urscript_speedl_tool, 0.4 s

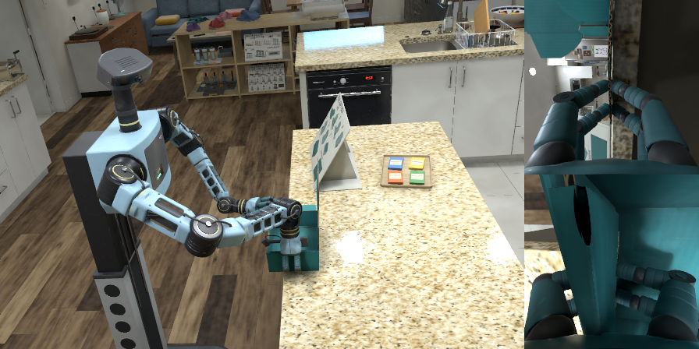R -7 1058 1320, -1 99 -15, 7 15 99, 2, tips 19 -9 107, 19 10 106, -19 9 106, -19 -9 107. L -39 1053 1690, 94 0 -34, 0 100 0, 0, tips 19 4 130, 19 -9 129, -19 -8 129, -19 6 128. Base. Camera 1969, -5 46 88, 99 10 0

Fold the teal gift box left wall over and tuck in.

speedl(in_tool([0.000, 0.000, 0.000, 0.00, 0.00, 0.00]), a=5) # right
rq_move(255) # right
set_thumb([0.000, 0.000, 0.000]) # right
set_index([0.000, 0.000, 0.000]) # right
set_middle([0.000, 0.000, 0.000]) # right
set_ring([0.000, 0.000, 0.000]) # right
speedl(in_tool([0.008, -0.050, 0.003, -0.12, 0.00, 0.48]), a=5) # left
rq_move(254) # left
set_thumb([-0.002, -0.010, -0.008]) # left
set_index([0.000, 0.010, -0.010]) # left
set_middle([0.000, 0.008, -0.007]) # left
set_ring([0.000, -0.008, -0.008]) # left
set_base([0.000, 0.000, 0.000])
